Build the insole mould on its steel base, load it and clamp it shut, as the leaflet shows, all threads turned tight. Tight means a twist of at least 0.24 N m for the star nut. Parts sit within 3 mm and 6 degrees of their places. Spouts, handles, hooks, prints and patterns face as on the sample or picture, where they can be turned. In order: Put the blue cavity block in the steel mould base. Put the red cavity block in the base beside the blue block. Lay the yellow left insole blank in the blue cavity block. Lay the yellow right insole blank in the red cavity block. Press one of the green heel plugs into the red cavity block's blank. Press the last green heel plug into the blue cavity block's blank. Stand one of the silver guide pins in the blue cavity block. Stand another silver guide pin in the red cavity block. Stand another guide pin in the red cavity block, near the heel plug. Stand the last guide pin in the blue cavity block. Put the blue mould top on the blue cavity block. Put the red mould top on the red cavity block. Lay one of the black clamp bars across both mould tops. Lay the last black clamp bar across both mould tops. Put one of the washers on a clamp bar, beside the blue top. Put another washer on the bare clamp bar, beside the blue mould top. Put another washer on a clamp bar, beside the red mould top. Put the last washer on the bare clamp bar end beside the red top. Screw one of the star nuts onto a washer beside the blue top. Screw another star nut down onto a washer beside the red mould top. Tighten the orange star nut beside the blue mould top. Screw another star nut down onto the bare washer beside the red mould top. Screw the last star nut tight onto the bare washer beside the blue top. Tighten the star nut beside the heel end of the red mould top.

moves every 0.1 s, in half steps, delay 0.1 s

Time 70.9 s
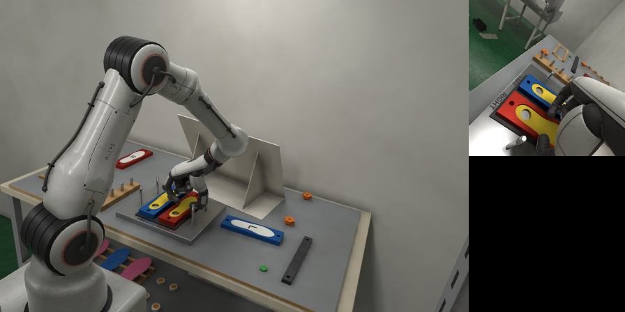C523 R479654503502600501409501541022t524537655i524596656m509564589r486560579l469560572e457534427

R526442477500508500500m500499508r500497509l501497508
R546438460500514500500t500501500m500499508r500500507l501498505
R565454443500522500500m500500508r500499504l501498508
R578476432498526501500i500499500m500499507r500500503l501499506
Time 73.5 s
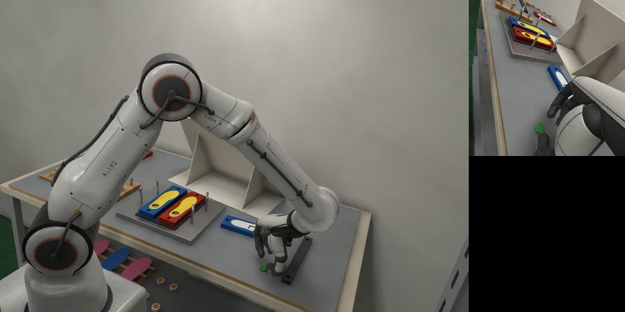C523 R542663447500600500465500594020t524538655i524596656m509562605r486557594l470556585e478537403

hold
Rt500502500i500498500
R498500501t500505500i500495500
R498502501
R498504501i500496500
R498504500500498498500t500502500i500498500
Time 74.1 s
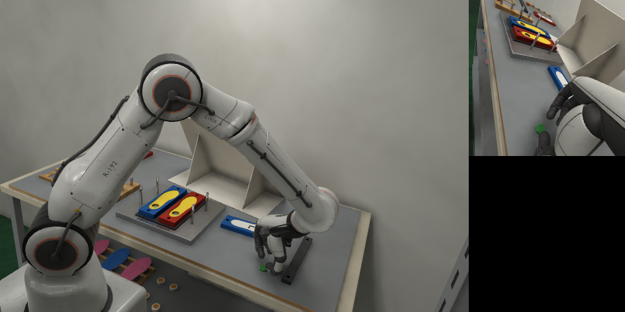C523 R542663447500600500465500594013t524542655i524591657m509562605r486557594l470556585e478537403

R498506500
R498508500t500499499i500497499r500500499l501500499
R498510500i500499500r499500500l501500500
R498510500t500500499i500498499
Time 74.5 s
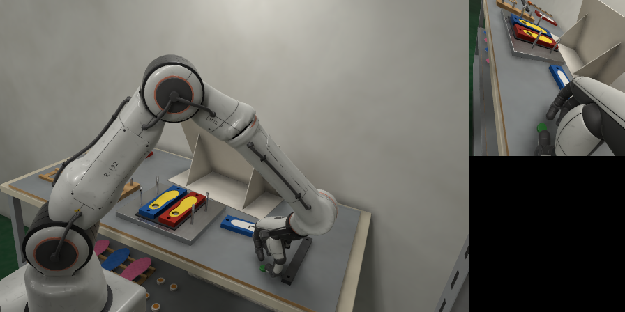C523 R542666447501600500464500593012t524542654i525589656m509562605r486557594l470556584e479537403

R498508500t500501500i500501500
R498508500
hold
hold
